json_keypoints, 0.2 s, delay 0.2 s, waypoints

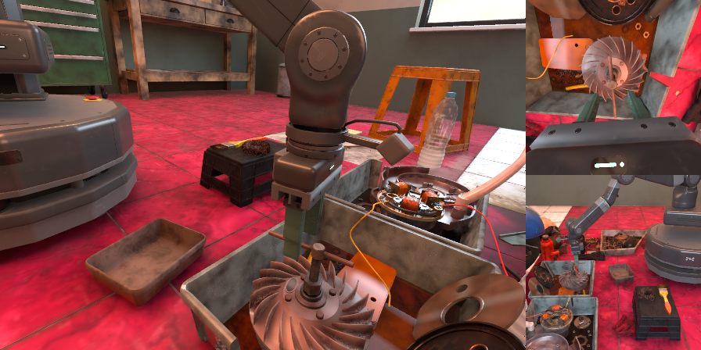R 638 391 164, 0 0 -100, 43 -90 0, 52. Camera 856 171 378, -76 52 -39, 55 84 5
{"arm": {"points": [637.8, 390.4, 284.1, 622.3, 423.1, 164.1, 653.0, 358.0, 164.0]}}

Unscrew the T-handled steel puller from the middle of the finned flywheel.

{"arm": {"points": [639.5, 389.8, 302.1, 642.0, 425.7, 182.1, 636.2, 353.9, 182.1]}}
